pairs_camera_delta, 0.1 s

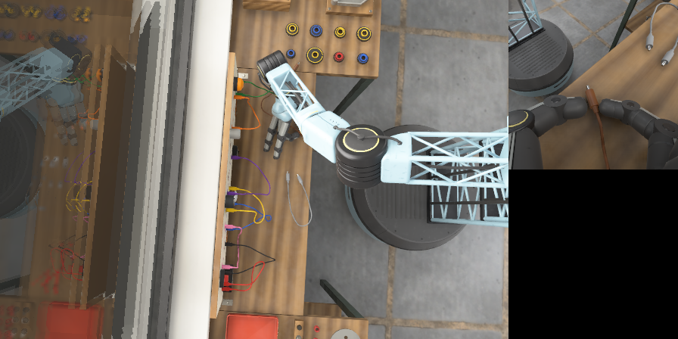R 162 -125 1476, 37 67 64, -79 60 -17, 14, tips 0 -20 157, 30 124 157, 0 18 160, -30 126 155. Base. Camera 1467, 1 -9 -100

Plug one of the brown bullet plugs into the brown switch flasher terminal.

position x=+0 y=+1 z=+2 rotation rx=+0.0 ry=+0.4 rz=+0.0 grip=-6 thumb thumb_x=+0 thumb_y=+2 thumb_z=+1 index index_x=+0 index_y=+0 index_z=+0 middle middle_x=+0 middle_y=-5 middle_z=+0 ring ring_x=+0 ring_y=-1 ring_z=+1 | base forward=+0 left=+0 turn_left=+0.0
